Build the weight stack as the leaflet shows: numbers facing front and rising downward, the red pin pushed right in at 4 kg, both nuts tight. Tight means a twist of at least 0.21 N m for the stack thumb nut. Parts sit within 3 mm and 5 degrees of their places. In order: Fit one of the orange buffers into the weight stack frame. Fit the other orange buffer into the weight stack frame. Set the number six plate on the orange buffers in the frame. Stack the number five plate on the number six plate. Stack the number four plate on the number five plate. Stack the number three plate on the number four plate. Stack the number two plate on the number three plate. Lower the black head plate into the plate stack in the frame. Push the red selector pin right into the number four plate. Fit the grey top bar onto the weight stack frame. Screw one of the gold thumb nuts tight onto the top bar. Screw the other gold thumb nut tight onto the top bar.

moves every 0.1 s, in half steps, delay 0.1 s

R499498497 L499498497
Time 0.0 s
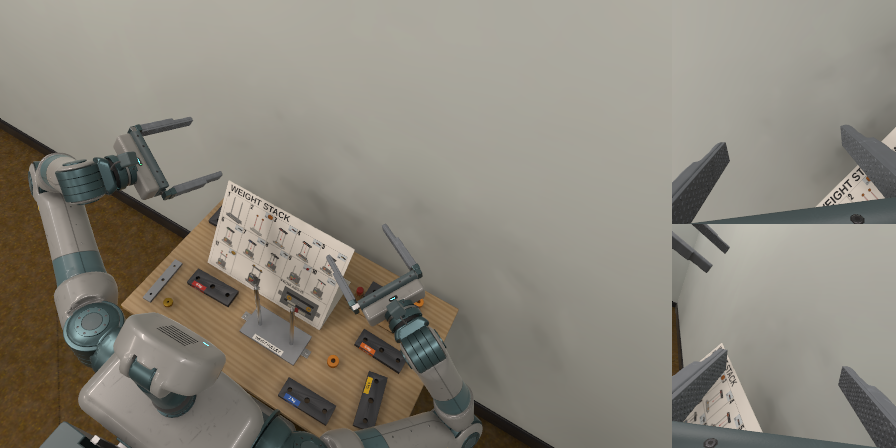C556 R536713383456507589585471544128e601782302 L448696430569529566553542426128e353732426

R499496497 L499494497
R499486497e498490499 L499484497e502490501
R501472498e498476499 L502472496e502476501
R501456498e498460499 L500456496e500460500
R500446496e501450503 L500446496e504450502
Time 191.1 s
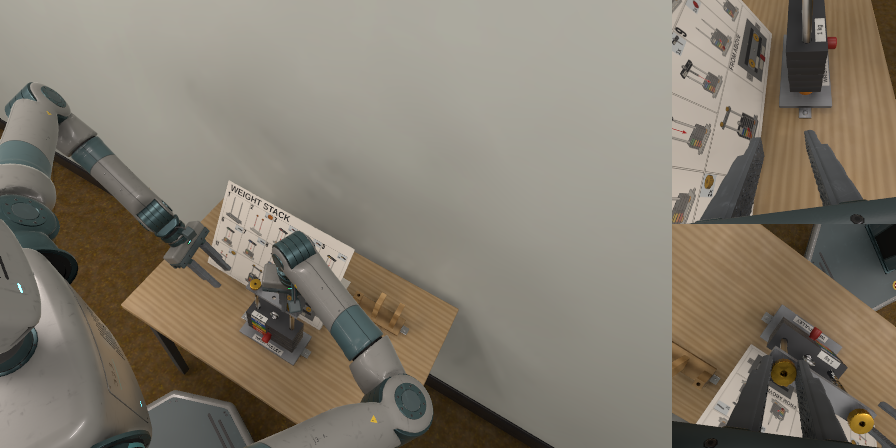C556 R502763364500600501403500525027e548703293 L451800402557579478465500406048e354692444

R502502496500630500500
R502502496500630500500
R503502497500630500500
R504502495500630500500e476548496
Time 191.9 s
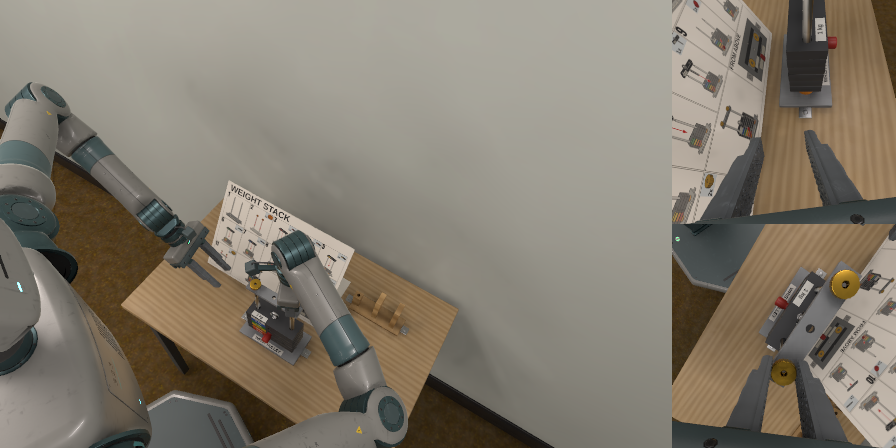C556 R502763365500600501528499596027e540719292 L451801402557579478465500406048e354692444

R503502493500626500500e468546500
R503502493498622499500e482524501
R504502491498620499500e490512503
R504502491497618501500e497502501
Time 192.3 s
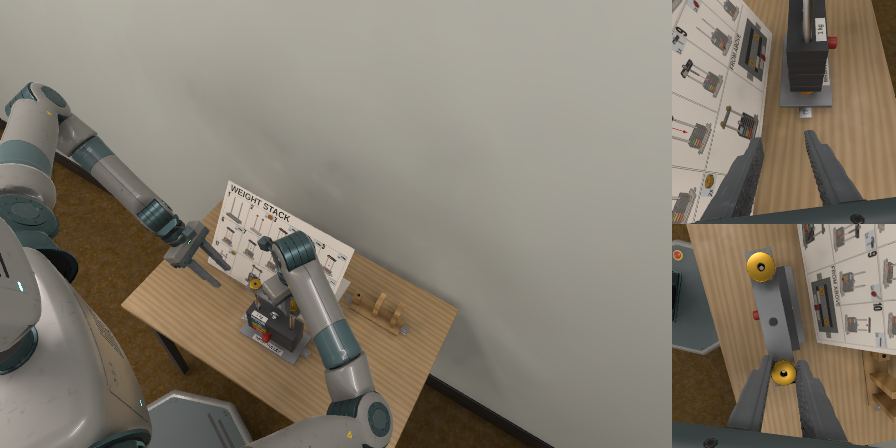C556 R502763365500600501591500541027e536725292 L451801402557579478465500406048e354692444

R502502490497618501500e497502501
R502502490498618499500e497502501
R502500490498618499500e499500502
R502500490498618499500e495504502
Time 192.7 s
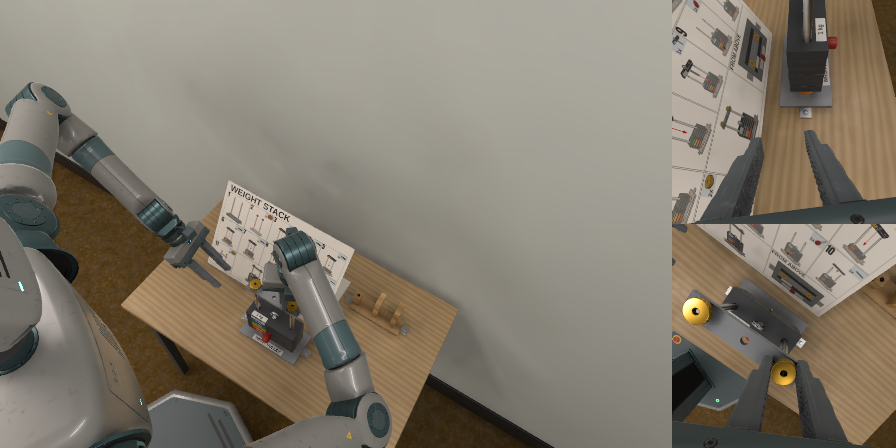C556 R502763365500600501598501478027e536725292 L451801402557579478465500406048e354692444

R500500489498618499500e499500502
R499500491497618501500e501498503
R499500491497618501500e504494502
R499500491497618501500e501498503
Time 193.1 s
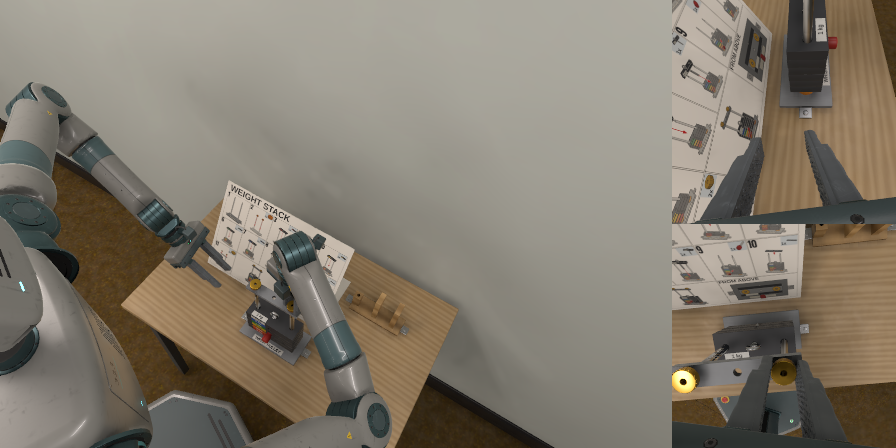C556 R502763365500600501550501413027e536725292 L451800402557579478465500406048e354692444

R499500491498618499500e497502501
R499500491498618499500e499500502
R499500493497618501500e495504502
R499500493499620502500e488514504
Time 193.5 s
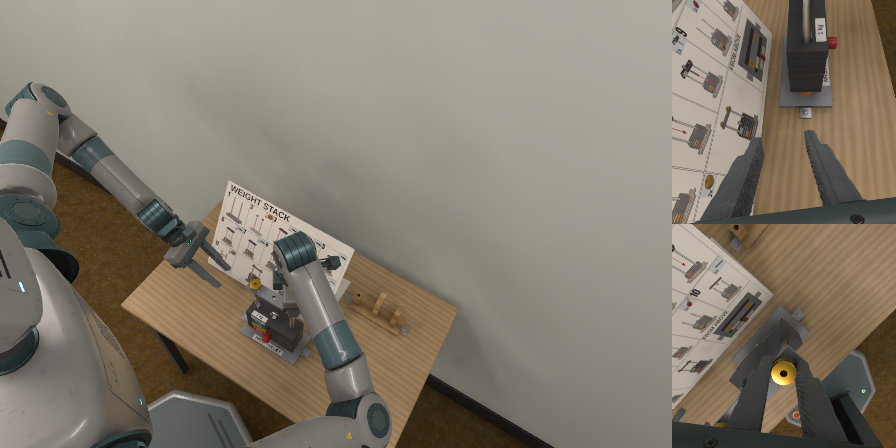C556 R502763364500600501488501401027e536726292 L451800402557579478465500406048e354692444

R499500493499624502500e486516503
R499500493500600500500e490510503
R498500495498558499500
hold
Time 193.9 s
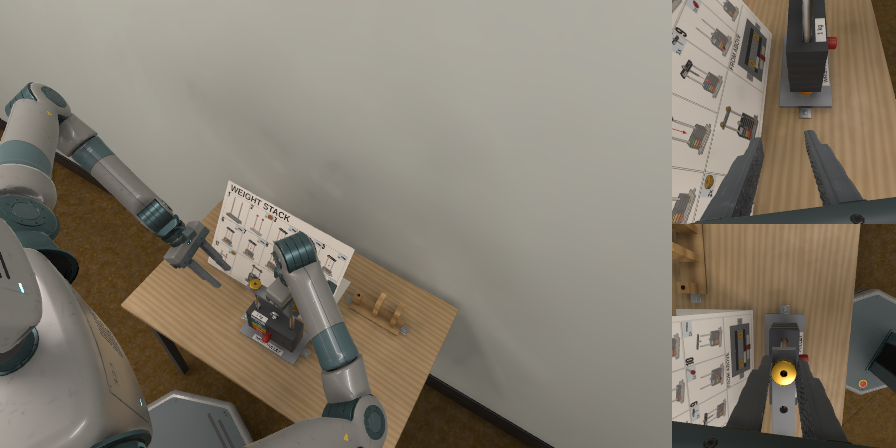C556 R502763364500600501432501426027e534728292 L451800402557579478465500406048e354692444

hold
hold
R498500495499500502515e506492500
R498498495499492502500e520476499
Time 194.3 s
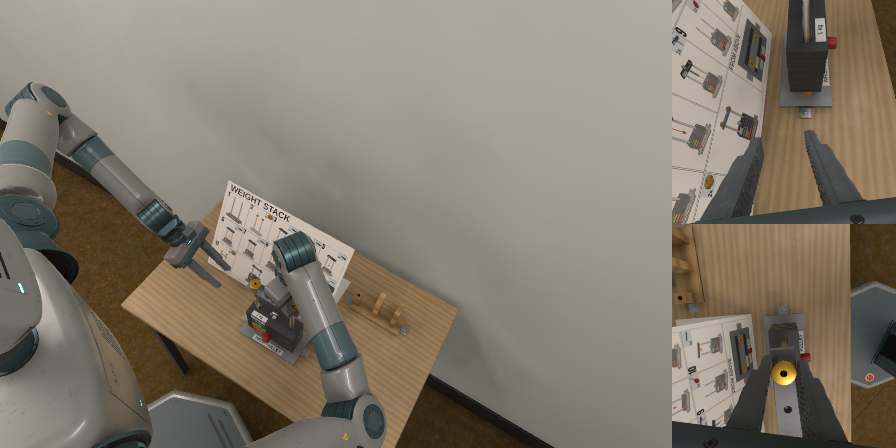C556 R502763364500600500432500427037e534727292 L451800402557579478465500406048e354692444

R499496497500456500500e554426500
R501496498500416500500e578372504
R502496496500388500500e573368506
R502498496499378502500
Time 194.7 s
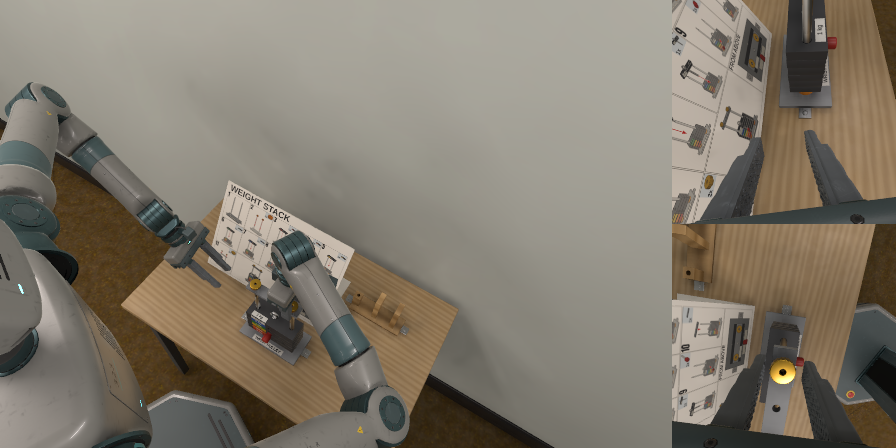C556 R502763364501600500468500405042e545710292 L451800402557579478465500406048e354692444

R498498495501374503500
R499496497501376503500
R500496496502376501500
R501498498500376500500
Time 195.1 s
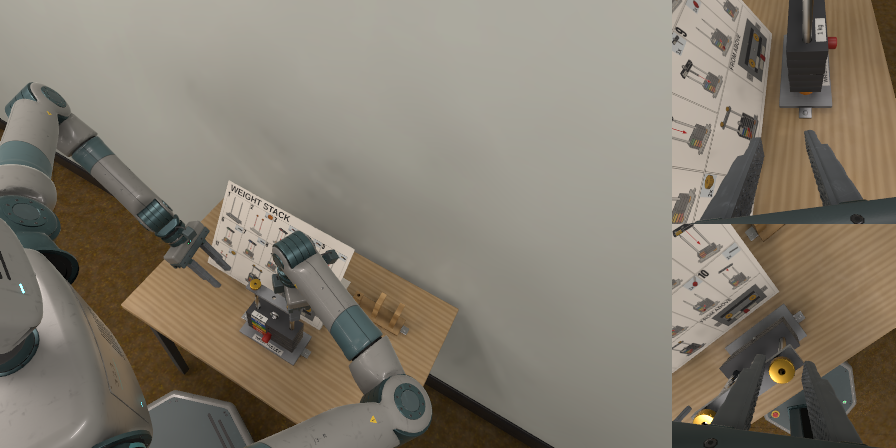C556 R502763364500600500544500410042e549701293 L451800402557579478465500406048e354692444

R499500497500374500500
R499498497500374500500
R499498497502376501500e508462506
R500498496502376501500
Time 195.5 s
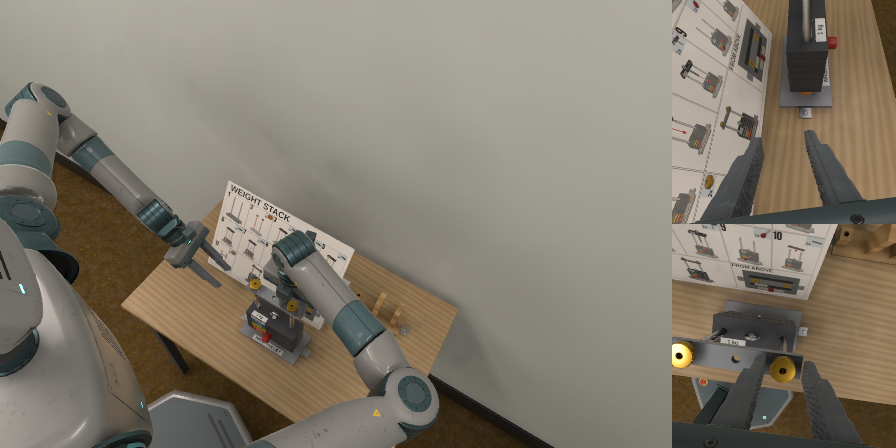C556 R502763364500600500595500468042e551695294 L451800402557579478465500406048e354692444

R499498497500376500500
R499498497500374500500
R499498497500374500500
R501496498500376500500
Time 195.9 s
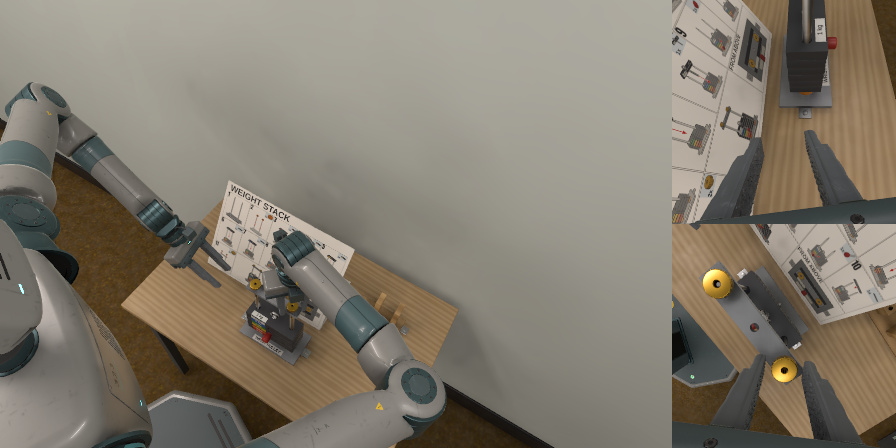C556 R502763364500600500585500553042e552689295 L451800402557579478465500406048e354692444

R499498497500376500500
R499498497500376500500
R500498496500374500500
R499498497500374500500
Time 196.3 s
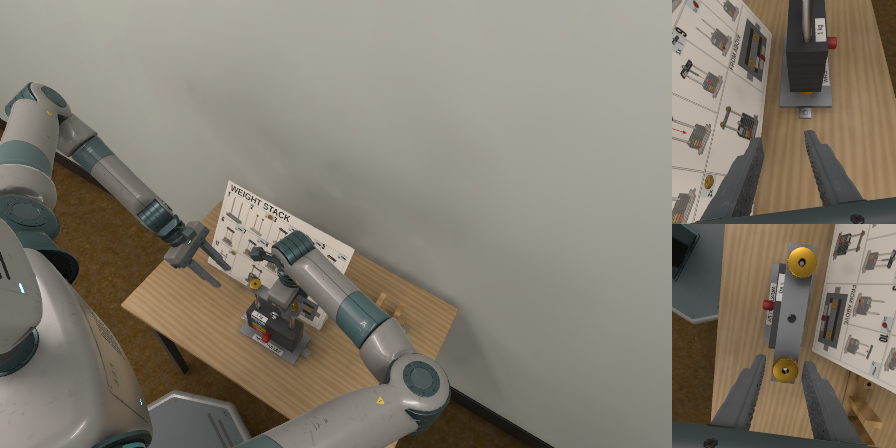C556 R502763364500600500532500595042e552685296 L451800402557579478465500406048e354692444

R499498497500376500500
R499498497500376500500
R502498496500376500500
R500498496500374500500
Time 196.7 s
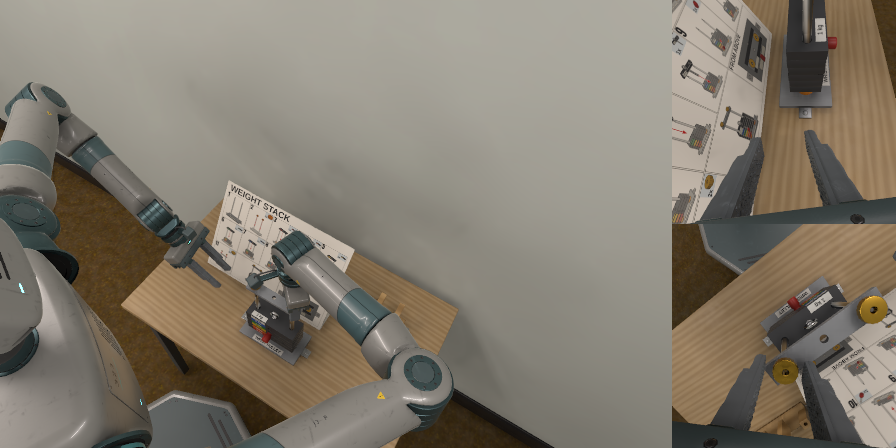C556 R502763364500600500447500585042e552681297 L451800402557579478465500406048e354692444

R499498497500374500500
R499498497500376500500
R501498498500376500500
R499498497500382500500
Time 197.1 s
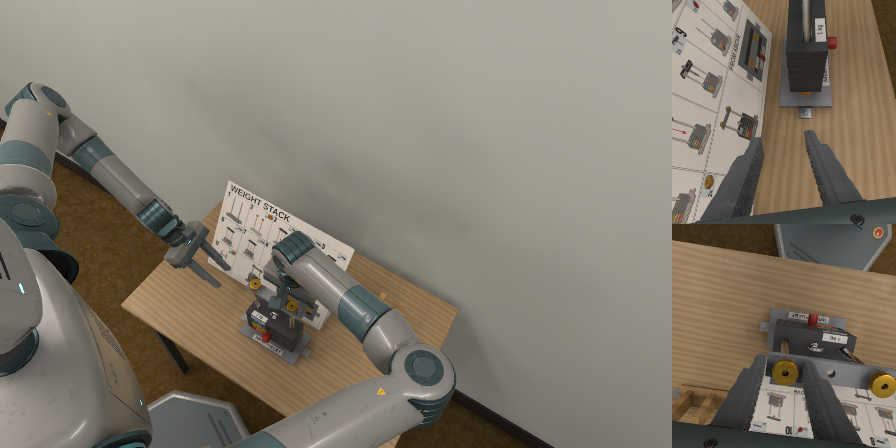C556 R502763364500600500405500532042e553677297 L451800402557579478465500406048e354692444

R499498497500418500500
R499498497500460500500
hold
R499498497500498500474
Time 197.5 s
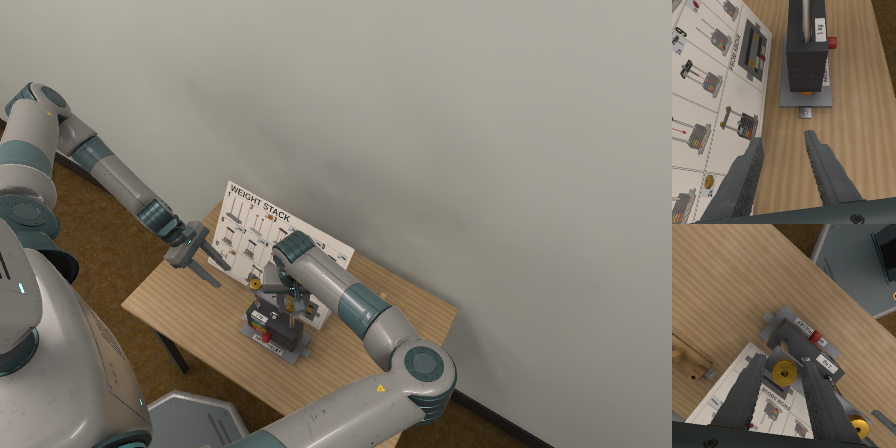C556 R502763364500600500400500496042e552676298 L451800402557579478465500406048e354692444

hold
hold
hold
hold
hold
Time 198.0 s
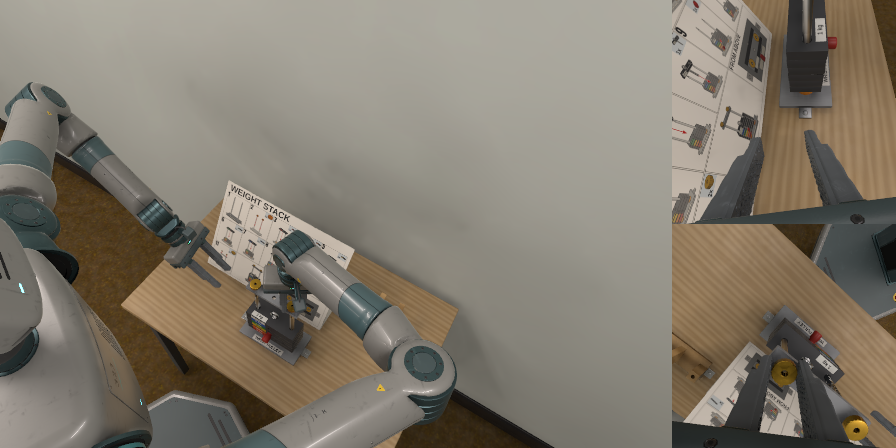C556 R502763364500600500400500496026e552676298 L451800402557579478465500406048e354692444

R502498496500508500500
R502498496500544500500
R502498496500586500500e501504498
R502498496500616500500
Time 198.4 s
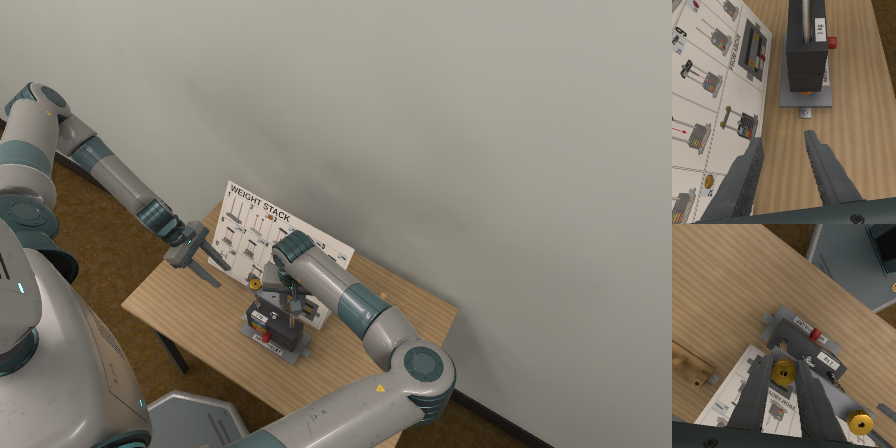C556 R502763364500600500402500520026e552677298 L451800402557579478465500406048e354692444

R502498496500626500500
R502498496500628500500
R502498496500628500500
R502498494500628500500
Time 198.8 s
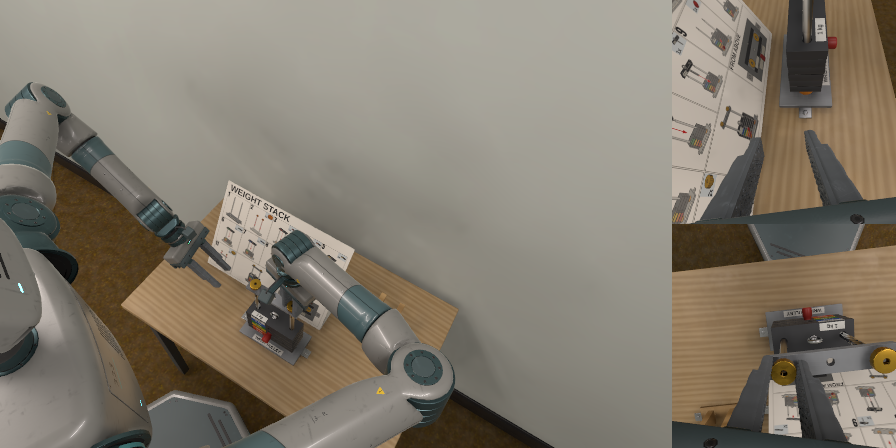C556 R502763364500600500444500583026e552680297 L451800402557579478465500406048e354692444

R502498494500628500500
R504498495500628500500
R504498495500628500500
R503498493500628500500
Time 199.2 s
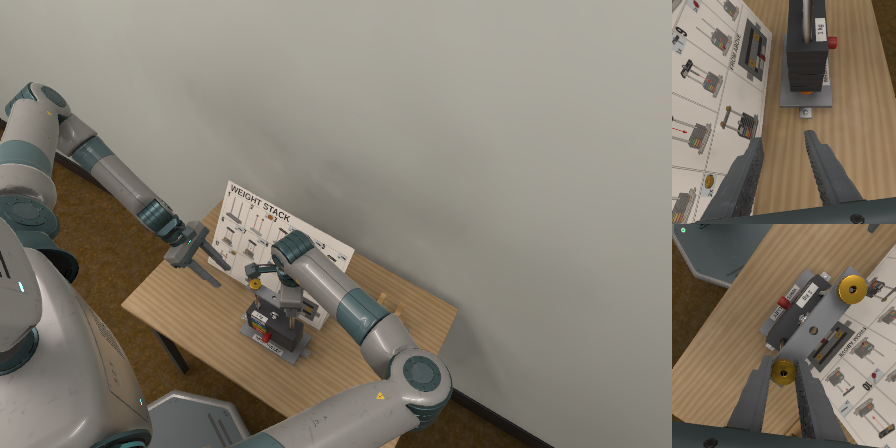C556 R502763365500600500520500598026e552684296 L451800402557579478465500406048e354692444

R503498493500628500500
R503498493500628500500
R503498493498628499500
R504498491498628499500
